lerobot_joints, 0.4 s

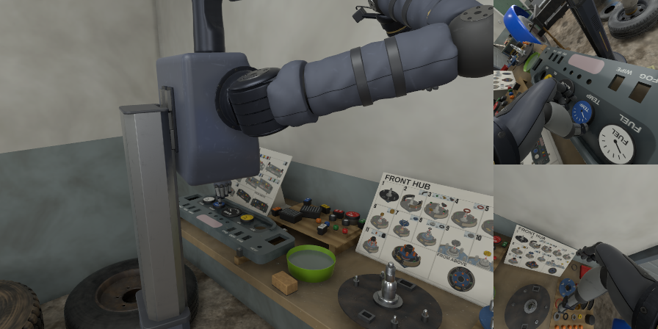R joints 110 47 -75 115 81 -97 66, 489 -169 1438, 0 0 -100, 100 0 0, 96, tips 15 -12 123, 21 106 124, 4 106 125, -13 107 122, -28 104 102. L joints -14 68 -13 62 111 -82 -138, 243 562 937, 0 1 -100, 19 98 1, 33, tips 14 -13 125, 14 -80 126, 6 -44 74, -10 -40 66, -22 -39 60. Torso joints 932. Base. Camera -215 -794 1492, 39 88 -27, 91 -41 -3
{"right_j1.pos": 109.7, "right_j2.pos": 47.2, "right_j3.pos": -74.5, "right_j4.pos": 115.4, "right_j5.pos": 80.5, "right_j6.pos": -97.3, "right_j7.pos": 66.0, "right_grip.pos": 100, "right_thumb_x.pos": 14.9, "right_thumb_y.pos": -12.0, "right_thumb_z.pos": 123.1, "right_index_x.pos": 21.1, "right_index_y.pos": 105.6, "right_index_z.pos": 124.2, "right_middle_x.pos": 4.0, "right_middle_y.pos": 106.3, "right_middle_z.pos": 125.3, "right_ring_x.pos": -12.5, "right_ring_y.pos": 106.7, "right_ring_z.pos": 121.6, "right_little_x.pos": -28.1, "right_little_y.pos": 104.4, "right_little_z.pos": 102.2, "left_j1.pos": -13.9, "left_j2.pos": 68.4, "left_j3.pos": -13.2, "left_j4.pos": 61.5, "left_j5.pos": 111.2, "left_j6.pos": -81.7, "left_j7.pos": -138.3, "left_grip.pos": 35, "left_thumb_x.pos": 14.3, "left_thumb_y.pos": -13.4, "left_thumb_z.pos": 125.3, "left_index_x.pos": 14.2, "left_index_y.pos": -80.1, "left_index_z.pos": 126.2, "left_middle_x.pos": 6.4, "left_middle_y.pos": -43.6, "left_middle_z.pos": 74.3, "left_ring_x.pos": -10.1, "left_ring_y.pos": -40.0, "left_ring_z.pos": 65.9, "left_little_x.pos": -21.5, "left_little_y.pos": -39.1, "left_little_z.pos": 59.7, "t1.pos": 932.3, "forward.pos": 0.0, "left.pos": 0.0, "turn_left.pos": 0.0}

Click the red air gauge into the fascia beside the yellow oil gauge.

{"right_j1.pos": 109.7, "right_j2.pos": 47.2, "right_j3.pos": -74.5, "right_j4.pos": 115.3, "right_j5.pos": 80.5, "right_j6.pos": -97.3, "right_j7.pos": 65.9, "right_grip.pos": 100, "right_thumb_x.pos": 14.9, "right_thumb_y.pos": -12.0, "right_thumb_z.pos": 123.1, "right_index_x.pos": 21.1, "right_index_y.pos": 105.6, "right_index_z.pos": 124.3, "right_middle_x.pos": 3.9, "right_middle_y.pos": 106.3, "right_middle_z.pos": 125.3, "right_ring_x.pos": -12.6, "right_ring_y.pos": 106.7, "right_ring_z.pos": 121.6, "right_little_x.pos": -28.2, "right_little_y.pos": 104.3, "right_little_z.pos": 102.2, "left_j1.pos": -30.2, "left_j2.pos": 77.5, "left_j3.pos": -3.8, "left_j4.pos": 75.1, "left_j5.pos": 125.5, "left_j6.pos": -70.0, "left_j7.pos": -125.5, "left_grip.pos": 49, "left_thumb_x.pos": 14.5, "left_thumb_y.pos": -5.5, "left_thumb_z.pos": 125.0, "left_index_x.pos": 14.7, "left_index_y.pos": -88.4, "left_index_z.pos": 125.6, "left_middle_x.pos": 6.3, "left_middle_y.pos": -43.2, "left_middle_z.pos": 74.0, "left_ring_x.pos": -10.2, "left_ring_y.pos": -40.0, "left_ring_z.pos": 66.0, "left_little_x.pos": -21.3, "left_little_y.pos": -39.1, "left_little_z.pos": 59.7, "t1.pos": 932.6, "forward.pos": 0.0, "left.pos": 0.0, "turn_left.pos": 0.0}
